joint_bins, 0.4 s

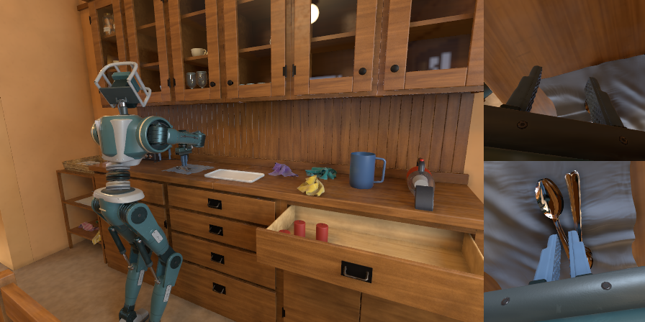R joints 79 -2 -82 67 -103 93 161, 485 73 226, 0 0 -100, -100 5 0, 12. L joints 102 51 -108 108 95 -80 -64, 442 223 265, 0 0 -100, 87 -50 0, 56. Torso joints 433. Base. Camera -770 -1289 599, 80 56 -20, 57 -82 -3

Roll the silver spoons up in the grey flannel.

134 133 132 138 133 135 119 119 128 127 129 129 128 128 120 129 128 128 128 128
